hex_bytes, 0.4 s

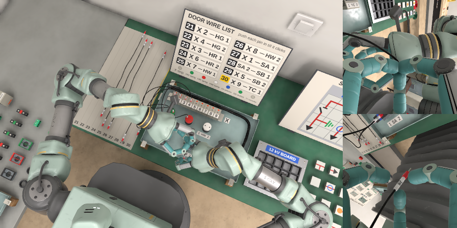R 38 974 122, -56 81 13, 1 17 -99, 27, tips 0 -23 132, 18 10 131, -19 11 131. L 56 851 146, 78 53 -34, 61 -77 19, 0, tips 0 5 133, 6 -6 134, -9 -6 131. Base. Camera 1196, 0 96 27, 100 0 0

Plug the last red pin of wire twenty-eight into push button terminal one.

7F77FA81D800800800D4380084E7E67BB7D57E48457D57E4800800800800800800FF8800800800800800800800800800800800800
